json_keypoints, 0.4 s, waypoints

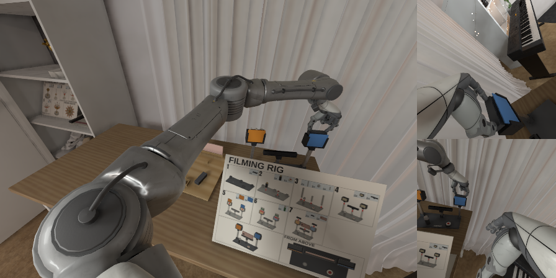R 648 -147 321, -10 28 -96, 98 21 -4, 104, tips 9 -10 133, 25 112 135, 7 113 135, -11 113 131. L 884 171 244, 21 16 -96, -62 79 -1, 33, tips 13 -16 134, 17 -84 135, 7 -47 77, -11 -44 68. Base. Head 46 33. Camera 123 69 587, 58 61 -55, 72 -69 0
{"right": {"points": [659.8, -180.4, 435.4, 587.6, -160.0, 323.1, 708.4, -133.5, 318.5], "thumb": [8.8, -10.0, 133.1], "index": [24.9, 112.3, 134.9], "middle": [6.5, 112.7, 135.3], "ring": [-11.4, 113.1, 131.3]}, "left": {"points": [858.8, 152.4, 359.8, 867.7, 192.3, 243.9, 900.6, 150.2, 244.2], "thumb": [12.9, -15.9, 134.0], "index": [16.6, -83.8, 135.2], "middle": [6.9, -47.2, 77.0], "ring": [-10.7, -43.8, 68.5]}, "base": [0.0, 0.0, 0.000], "head": [0.809, 0.572]}

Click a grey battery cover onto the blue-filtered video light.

{"right": {"points": [660.1, -180.2, 435.2, 587.9, -159.8, 322.9, 708.6, -133.3, 318.2]}, "left": {"points": [858.7, 153.1, 346.6, 867.1, 193.1, 230.6, 899.9, 151.1, 230.8], "thumb": [11.9, -16.0, 134.0], "index": [17.1, -83.6, 135.4], "middle": [6.9, -47.2, 77.8], "ring": [-10.7, -43.8, 70.2]}, "base": [0.0, -0.1, 0.000]}
